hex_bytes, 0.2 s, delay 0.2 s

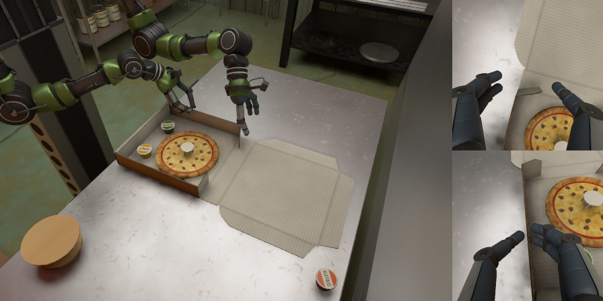R -127 645 836, 62 72 -32, -45 0 -89, 10, tips 0 -14 145, 12 14 146, -12 13 147. L 74 610 720, 30 95 -8, -28 0 -96, 81, tips 0 49 146, 12 -49 147, -12 -49 147. Base. Camera 710, 0 72 69, 100 0 0

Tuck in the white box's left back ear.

7FE80980A800800800FFF80082A8028007E58018007DE8027D27E787880A7FA7E478C8007DA800800825800800825800800800800
